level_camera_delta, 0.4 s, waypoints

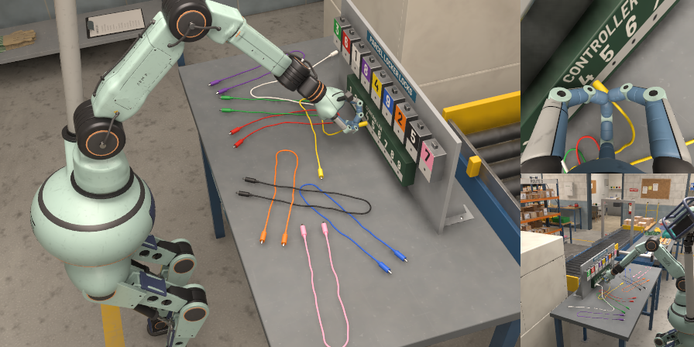R 206 1173 1384, 71 70 -7, -65 62 -43, 2, tips 0 -7 130, 9 4 133, -9 4 133. Base. Camera 2088, -4 70 72, 100 6 0

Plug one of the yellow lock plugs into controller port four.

R490480497501500499516t500490503i505504499m495504499 B500500500
